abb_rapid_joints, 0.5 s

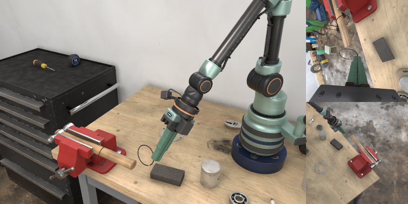R joints -10 -2 143 8 -98, 378 67 136, 51 9 -85, -81 -28 -52, 0. Camera 517 614 618, -20 -85 -48, -97 23 -1
MoveAbsJ [-10.1,-2.3,143.3,7.6,-98.0], vmax, fine, tool0;
g_MoveTo 0.3;

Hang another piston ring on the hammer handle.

MoveAbsJ [-10.7,8.1,141.9,-0.6,-121.0], vmax, fine, tool0;
g_MoveTo 0.0;
